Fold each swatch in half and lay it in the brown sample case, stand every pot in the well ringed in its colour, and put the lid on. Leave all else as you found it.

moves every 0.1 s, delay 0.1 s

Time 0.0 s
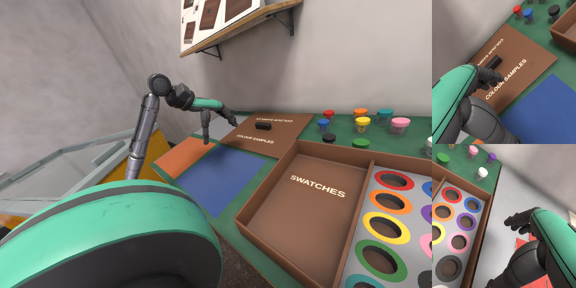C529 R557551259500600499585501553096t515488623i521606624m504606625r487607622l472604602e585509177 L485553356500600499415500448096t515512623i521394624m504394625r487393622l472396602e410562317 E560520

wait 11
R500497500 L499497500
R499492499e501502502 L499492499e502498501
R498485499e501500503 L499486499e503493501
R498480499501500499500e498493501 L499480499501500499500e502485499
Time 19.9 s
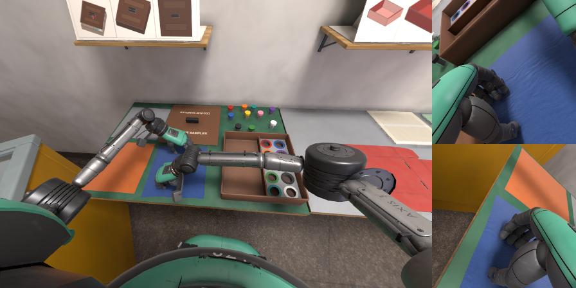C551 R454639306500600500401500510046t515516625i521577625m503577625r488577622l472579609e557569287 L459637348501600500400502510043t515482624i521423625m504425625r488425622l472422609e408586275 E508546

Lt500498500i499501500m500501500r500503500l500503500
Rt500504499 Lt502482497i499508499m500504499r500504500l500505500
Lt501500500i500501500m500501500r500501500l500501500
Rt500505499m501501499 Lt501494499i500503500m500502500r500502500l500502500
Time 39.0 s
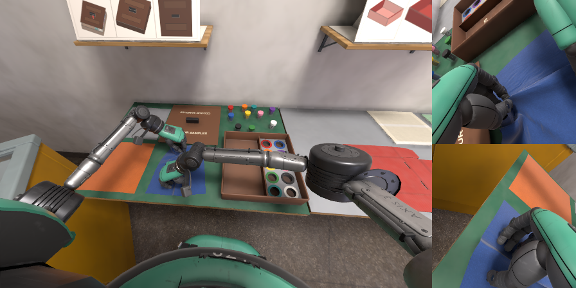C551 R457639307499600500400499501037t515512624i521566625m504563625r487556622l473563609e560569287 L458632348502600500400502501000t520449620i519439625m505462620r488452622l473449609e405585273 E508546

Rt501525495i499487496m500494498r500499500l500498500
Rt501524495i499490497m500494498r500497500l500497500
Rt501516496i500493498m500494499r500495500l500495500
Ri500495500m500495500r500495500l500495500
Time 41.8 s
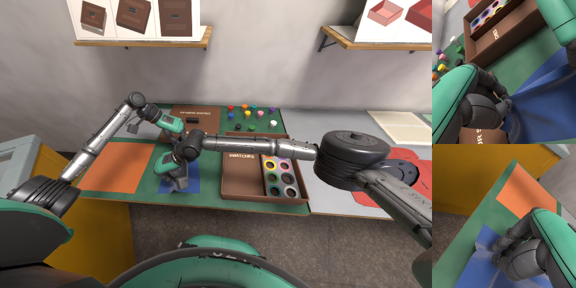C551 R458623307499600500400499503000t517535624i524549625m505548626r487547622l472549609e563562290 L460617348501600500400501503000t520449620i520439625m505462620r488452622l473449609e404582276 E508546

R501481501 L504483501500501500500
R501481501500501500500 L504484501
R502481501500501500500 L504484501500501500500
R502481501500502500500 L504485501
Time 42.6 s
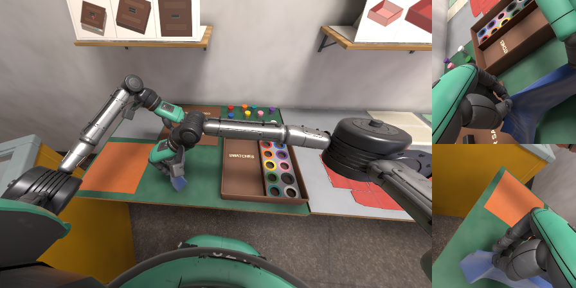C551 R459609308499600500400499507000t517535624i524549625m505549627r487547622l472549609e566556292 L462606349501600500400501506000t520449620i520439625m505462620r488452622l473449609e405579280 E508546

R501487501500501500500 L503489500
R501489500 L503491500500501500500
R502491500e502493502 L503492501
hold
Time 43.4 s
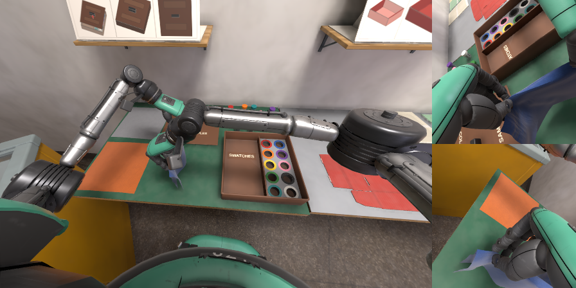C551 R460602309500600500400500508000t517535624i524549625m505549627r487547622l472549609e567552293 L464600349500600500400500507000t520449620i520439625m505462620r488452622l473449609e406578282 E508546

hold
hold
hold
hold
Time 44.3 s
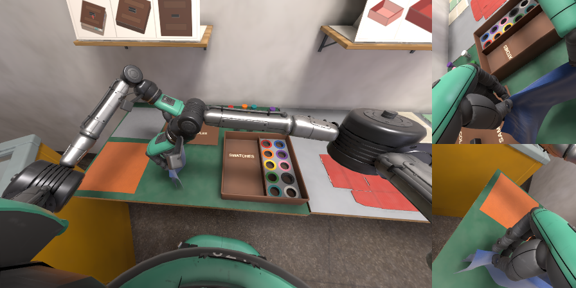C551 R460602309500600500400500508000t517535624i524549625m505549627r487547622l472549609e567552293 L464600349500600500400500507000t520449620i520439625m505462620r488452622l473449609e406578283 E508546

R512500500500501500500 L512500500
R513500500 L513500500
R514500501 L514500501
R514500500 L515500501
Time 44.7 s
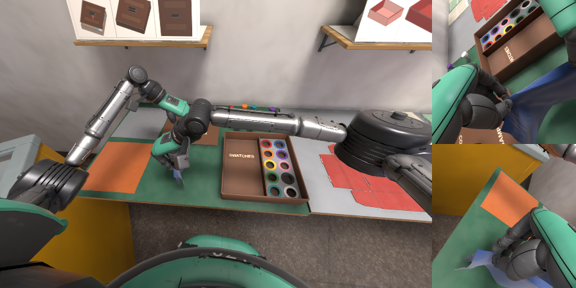C551 R464602309500600500400500509000t517535624i524549625m505549627r487547622l472549609e571552292 L468600349500600500400500507000t520449620i520439625m505462620r488452622l473449609e408578284 E508546

R515500500 L515500500
R516501500 L516500500
R517501501 L518500500
R519501501 L518501501
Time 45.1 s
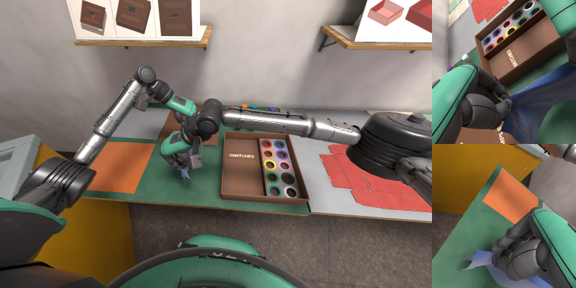C551 R471603309500600500400500509000t517535624i524549625m505549627r487547622l472549609e578553290 L475600349500600500400500507000t520449620i520439625m505462620r488452622l473449609e413579286 E508546

R519501500 L519502501
R520501500 L520502500
R520501500 L521502500
R521501500e518496492 L521501500
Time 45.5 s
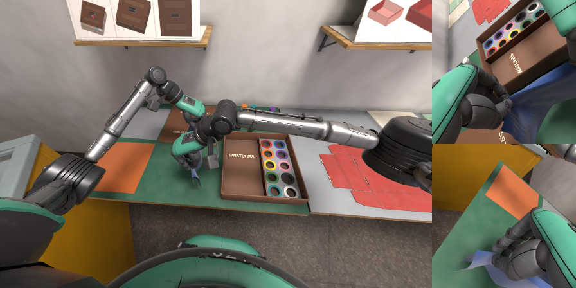C551 R479603309500600500400500509000t517535624i524549625m505549627r487547622l472549609e585553287 L483601350500600500400500507000t520449620i520439625m505462620r488452622l473449609e417580288 E508546

R521502500 L522501500
R522502500 L522502500
R523503499 L523503500
R524503500 L523503499
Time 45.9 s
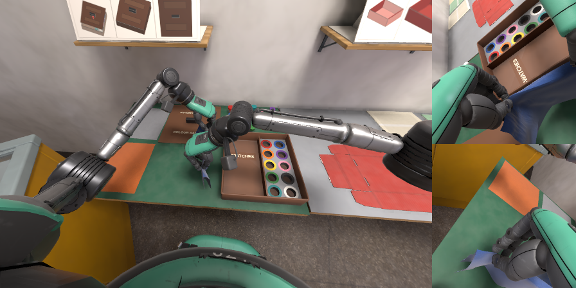C551 R487604309500600500400500509000t517535624i524549625m505549627r487547622l472549609e591552284 L491602350500600500400500507000t520449620i520439625m505462620r488452622l473449609e421580290 E508546

R524504500 L524503499
R524504499 L524504499
R523504499 L523505500
R523505499 L523505499
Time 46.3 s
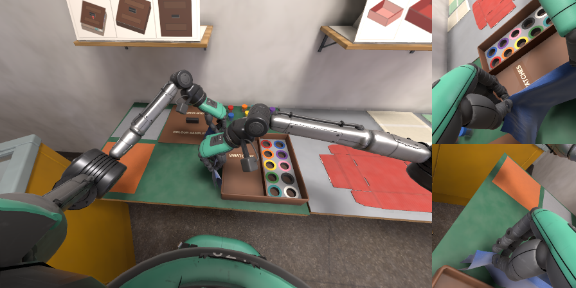C551 R498606309500600500400500509000t517535624i524549625m505549627r487547622l472549609e600553277 L502604350500600500400500507000t520449620i520439625m505462620r488452622l473449609e429581292 E508546

R523506498 L523506499
R522508498 L522507498
R521509499e513498487 L522509498
R521511498e512498487 L521510498
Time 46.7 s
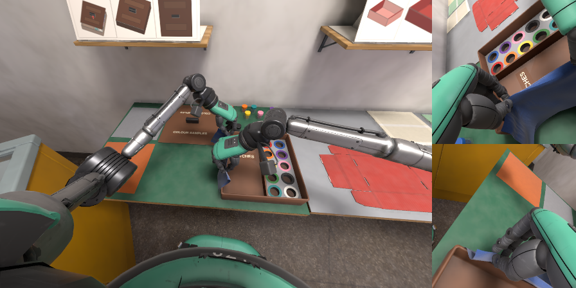C551 R506608309499600500400499509000t517535624i524549625m505549627r487547622l472549609e605553272 L510606349500600500400500507000t520449620i520439625m505462620r488452622l473449609e433581293 E508546

R520512498 L520512498
R520514498 L519513498
R519514498 L518514499
R519514498 L519513498
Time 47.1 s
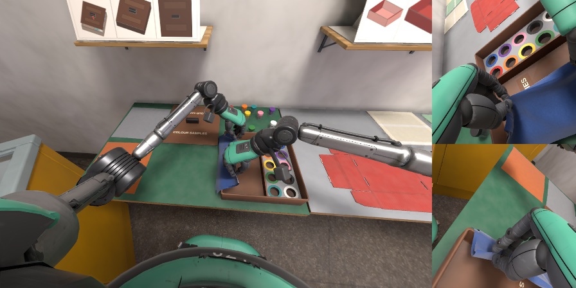C551 R514613308499600500400499509000t517535624i524549625m505549627r487547622l472549609e610553267 L518611349500600500400500507000t520449620i520439625m505462620r488452622l473449609e439582293 E508546

R517513498 L517513498
R517513499 L516513498
R516513499 L516513499
R515513499 L515513499
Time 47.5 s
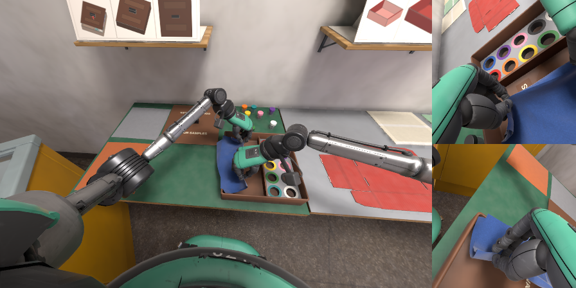C551 R522620307500600499400500509000t517535624i524549625m505549627r487547622l472549609e614554261 L526617348500600500400500507000t520449620i520439625m505462620r488452622l473449609e446582293 E508546

R514512499 L515512499
R514512499 L514512498
R514511499 L514510498
R513510499 L512510499
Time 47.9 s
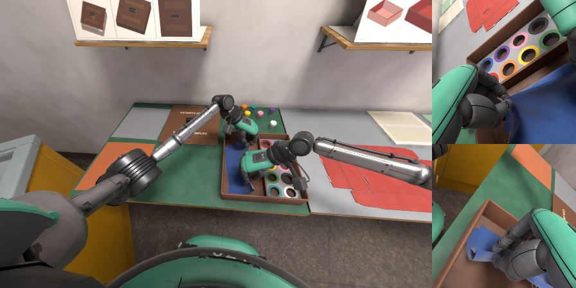C551 R527624307500600499400500509000t517535624i524549625m505549627r487547622l472549609e615555258 L532622348500600500400500507000t520449620i520439625m505462620r488452622l473449609e449582293 E508546

R512510498 L512509499
R512509499 L511509499
R512508499 L511507499
R510506499 L511507499
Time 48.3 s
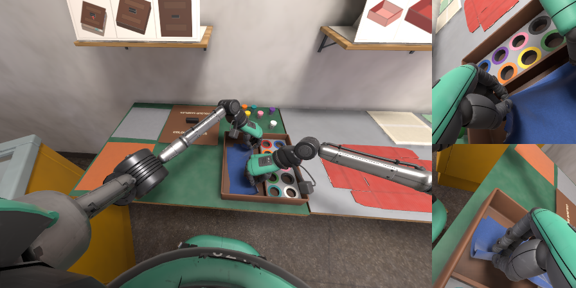C551 R533628306499600499400500509000t517535624i524549625m505549627r487547622l472549609e617556255 L537626347500600500400500507000t520449620i520439625m505462620r488452622l473449609e454582293 E508546

R509505499 L510506498
R509504499 L509505498
R506503499
L502500500
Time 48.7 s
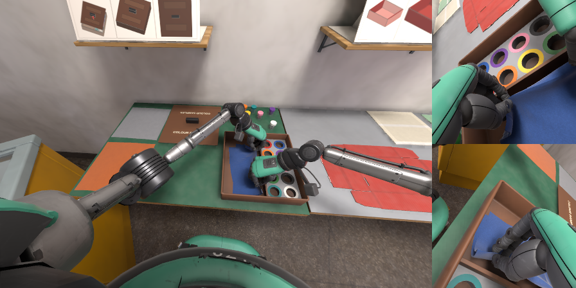C551 R537631306499600499400500509000t517535624i524549625m505549627r487547622l472549609e618556253 L541628347500600500400500507000t520449620i520439625m505462620r488452622l473449609e457581293 E508546

hold
L500500500
Lt501473482
Rt500515495i497493497m500497497r500503500l500503500 Lt499482489i501518493m500497501r499497500l499497501
Rt499506498i497503499m499505498r500508500l501505500 Lt496501500i501509498m499486504r499492500l499493501
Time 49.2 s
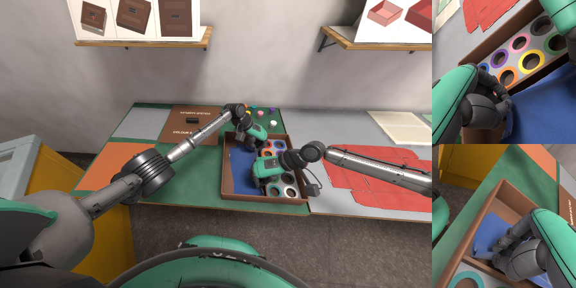C551 R537631306500600499400500509000t517535624i524549625m505549627r487547622l472549609e618556252 L541629347501600500400501507000t520449620i520439625m505462620r488451622l473449609e458581293 E508546

Rt498499500i498510500m499512500r500509500l500509500 Lt495516504i501502500m499480505r500492500l500490500
Rt498497501i499511500m500511499r501508500l500511500 Lt494519505i500501500m499482504r500492500
Ri499509500r500507500l499508500 Lt494518504i500501500m499485502r500494500l501495500
Ri499504500m500502500l500505500 Lt498508501m500494500r500496500
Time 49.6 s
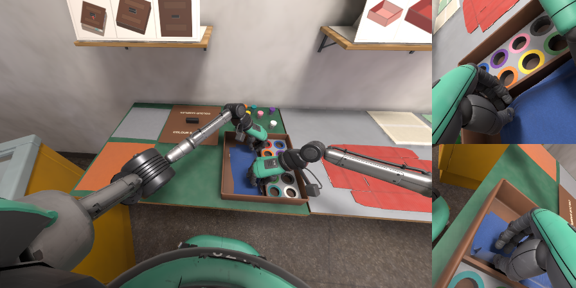C551 R537631306500600499400500509012t515534624i521560625m504561625r488558622l472561609e618556252 L541629347501600500400501507011t515466625i521440625m504440625r487441622l473439609e458581293 E508546

Ri499500500r500503500 Lt500501500m500499500
Rt500497500i500502500m500502500r500504500l500503500 Lt501500500i500497500m500499501r500497500l500497500
Rt500495500i501504500m500504500r500505500l500505500 Lt501503500i500495500m500496501r500495500l500495500
Rm500504500 Li500495500m500496500
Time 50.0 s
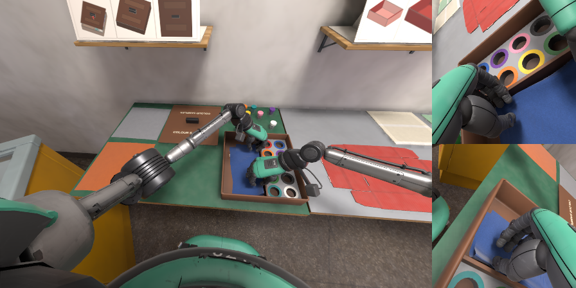C551 R537631306500600499400500509015t515532625i521562625m504562625r487562622l472564609e618556252 L541629347501600500400501507015t515469625i521439625m504438625r487438622l473436609e458581293 E508546

Lm500496500l500497500
Ri500501500 Lm500496500
hold
R501499500t500499500i500502500m500502500r500502500l500502500 L501499500t500502500i500499500m500496501r500498500l500498500
R503496500 L504497500m500496501
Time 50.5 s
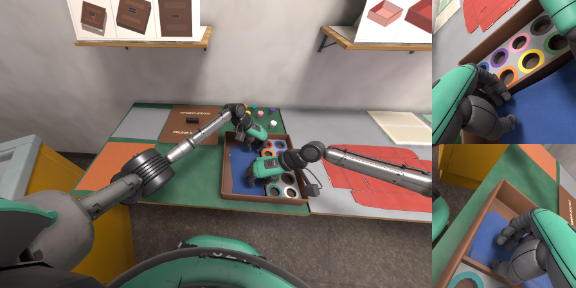C551 R537631306500600499400500509022t515528625i521565625m504565625r487566622l472568609e618556252 L541629347501600500400501507022t515472625i521435625m504435625r487434622l473432609e458581293 E508546

R506493500t500498500i500502500m500502500r500502500l500502500 L507493499t500502500i500498500m500495501r500497500l500498500
R509489499 L508490499m500495501
R510487499t501497500i500502500m500502500r500502500l500502500e506490494 L507487500t500502500i500497500m500494501r500498500l500498500
R509484499t501497500 L504484500t500502500m500499500
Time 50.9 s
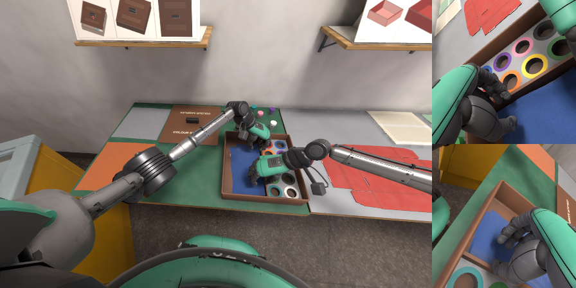C551 R540628306500600499400500509025t515527624i521567625m504567625r487568622l472570609e619554251 L544626347501600500400501507027t515474625i521433625m504430626r487431622l473430609e459580293 E508546

R509483499t500497500i500502500m500502500r500502500l500502500 L501482500t500503500i500497500r500498500l500497500
R509481499i500502500m500502500r500502500l500502500 L499481500
R509480499t500498500i500502500m500502500r500502500l500502500 L499480500t500503500i500498500m500499500r500498500l500497500
R508479499t500498500i500502500m500502500r500502500l500502500 L499479500r500498500
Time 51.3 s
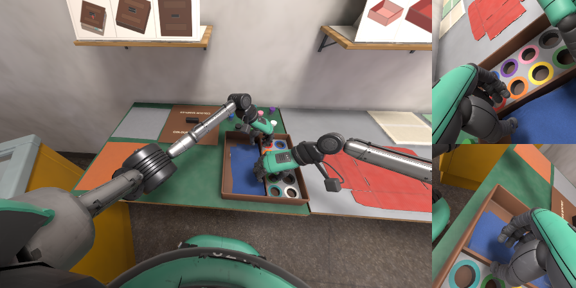C551 R544619305500600500400500509032t515524624i521570625m504570625r487571622l472573609e622549247 L544617347501600501400501507032t515477624i521429625m504429626r487429622l473427609e459578295 E508546

R507480499t500498500i500502500m500502500r500502500l500502500 L498479501t500502500i500498500m500498500r500498500l500498500
R506481499t500498500i500502500m500502500r500502500l500502500 L497481501t500502500r500498500
R505482500t500498500i500502500m500502500r500502500l500502500 L497482501t500502500i500498500m500498500r500498500l500498500
R503485500t500497500i500502500m500502500r500502500l500503500 L497484500t500502500i500498500r500498500
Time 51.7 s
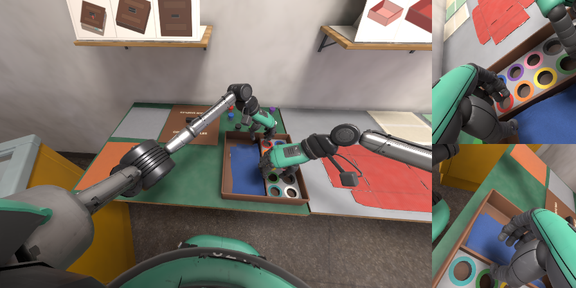C551 R547613305499600500400499509036t515522624i521572625m504572626r487573622l472575609e623547245 L543610347500600501400500507036t515479624i521428625m504427626r487427622l473425609e458577296 E508546

R502488500 L498486500
R501493499 L499492500
hold
R500499500
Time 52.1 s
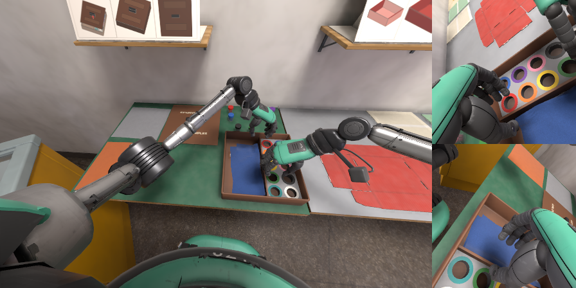C551 R547608305500600499400500509040t515519624i521574625m504574626r487574622l472577609e624545243 L543606347500600501400500507039t515480624i521426625m504426626r487425622l473424609e458576297 E508546

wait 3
L498504500
L495508501500501500500
L493511502
L493512502499502500500
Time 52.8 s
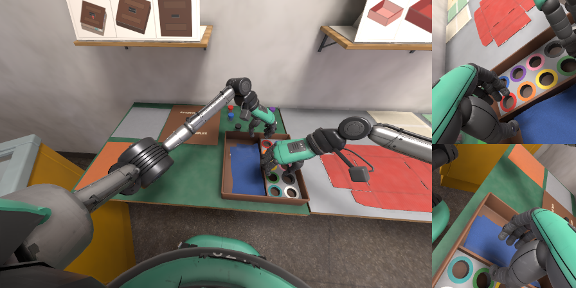C551 R547608305500600499400500509040t515519624i521574625m504574626r487574622l472577609e624545244 L542607347500600501400500508039t515480624i521426625m504426626r487425622l473424609e457576297 E508546

L493514502
L493516503500502500500
L492517503
L492518502500502500500
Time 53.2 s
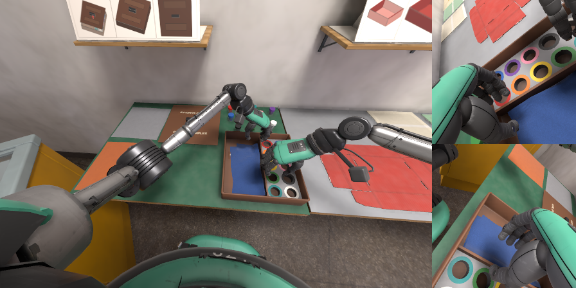C551 R547608305500600499400500509040t515519624i521574625m504574626r487574622l472577609e624545243 L539614348500600500401500511039t515480624i521426625m504426626r487425622l473424609e456578296 E508546

L493519501500502499500
L494520501500502499500
L495520501500502500500
L496519501500502500500
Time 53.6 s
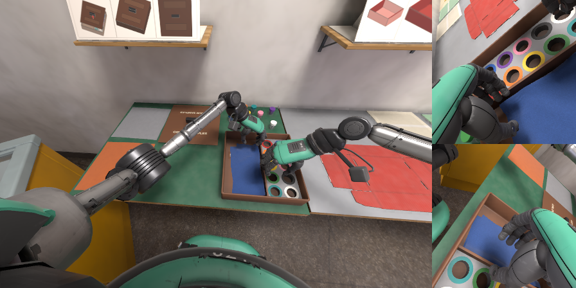C551 R547608305500600499400500509040t515519624i521574625m504574626r487574622l472577609e624545243 L536621349501600500401501513039t515480624i521426625m504426626r487425622l473424609e455579295 E508546

L497518500
L497518500500501500500
L497516499
L497514499
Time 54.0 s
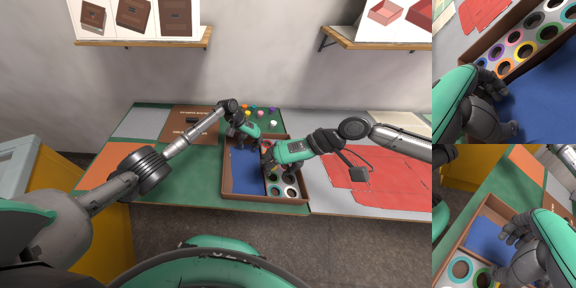C551 R547608305500600499400500509040t515519624i521574625m504574626r487574622l472577609e624545243 L535630349501600499401501515039t515480624i521426625m504426626r487425622l473424609e456581293 E508546

L498512500
L499511500
hold
hold
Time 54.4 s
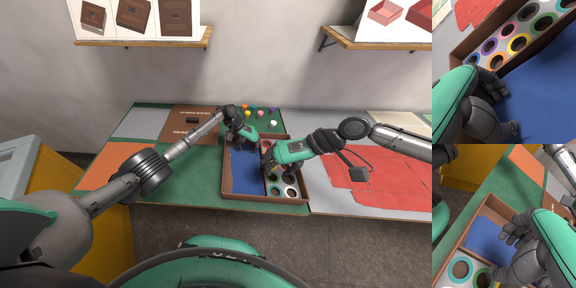C551 R547608305500600499400500509040t515519624i521574625m504574626r487574622l472577609e624545243 L534634349501600499401501515039t515480624i521426625m504426626r487425622l473424609e456581293 E508546

hold
hold
L499500500500499500500t501501500
L497500499m500499500
L496500498500498500500
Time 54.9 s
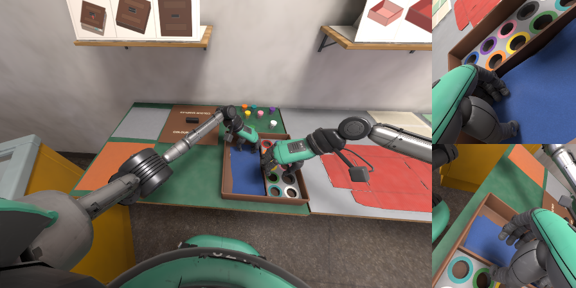C551 R547608305500600499400500509040t515519624i521574625m504574626r487574622l472577609e624545243 L534634349501600499401501514039t515480624i521426625m504426626r487425622l473424609e456581293 E508546

L496500498500497500500
L495500498500497500500
L495500498500497500500
L495500497500496500500
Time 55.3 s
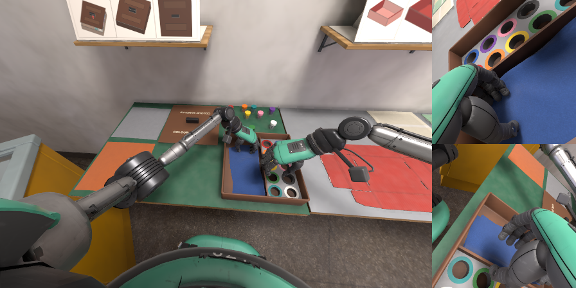C551 R547608305500600499400500509040t515519624i521574625m504574626r487574622l472577609e624545244 L532635349501600500401501511040t515481624i521426625m504425625r487425622l473424609e454583292 E508546

L495500497500496500500
L494500498500497500500
L494501498500497500500
L495500498500497500500
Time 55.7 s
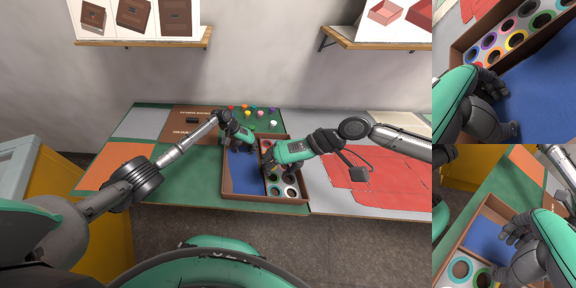C551 R547608305500600499400500509040t515519624i521574625m504574626r487574622l472577609e624545244 L530635348501600500400501506040t515481624i521426625m504425625r487425622l473424609e450586290 E508546

L496500498500497500500m500501500
L496501498500498500500t499500500
L496501499500498500500
hold
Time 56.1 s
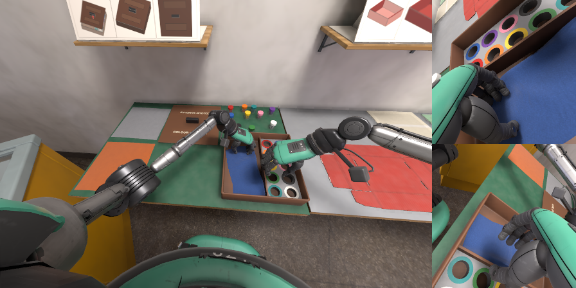C551 R547608305500600499400500509040t515519624i521574625m504574626r487574622l472577609e624545244 L528635347502600500400502502040t515480624i521426625m504426625r487425622l473424609e448587288 E508546

Lt500501500
hold
L500500499
Lt501501500
Lm500499500
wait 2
L501500501
L503500502500501500500
L504500502500502500500
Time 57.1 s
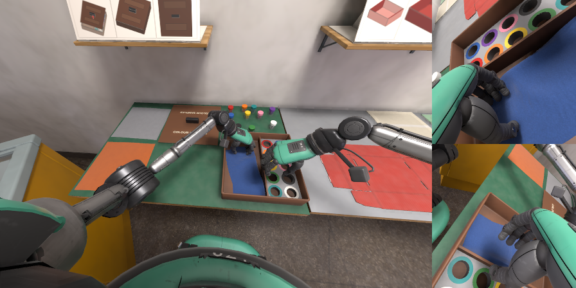C551 R547608305500600499400500509040t515519624i521574625m504574626r487574622l472577609e624545244 L528635347501600500400501501040t515481624i521426625m504425625r487425622l473424609e448587288 E508546

L505500502500503500500
L505501503500503500500t500500501
L505501503500504500500
L506501503500504500500
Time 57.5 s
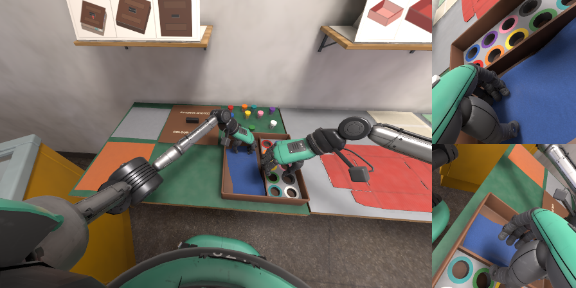C551 R547608305500600499400500509040t515519624i521574625m504574626r487574622l472577609e624545244 L530635348501600500400501505041t516481624i521426625m504425625r487425622l473424609e450586290 E508546

L506501504500504500500t499499500
L506501504500503500500t499498500
L506501503500503499500t499498499
L506501503500503499500
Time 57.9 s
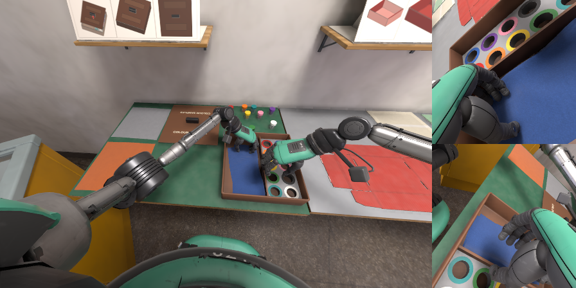C551 R547608305500600499400500509040t515519624i521574625m504574626r487574622l472577609e624545244 L532634349501600500401501510041t515482625i521426625m504425625r487425622l473424609e454583292 E508546

L505501503500503500500t499498499
R500500500 L504501503500502500500
L503501502500502500500t499500500i500499500m500499500r500499500l500498500
L502499502500500499500t500501500i500498500
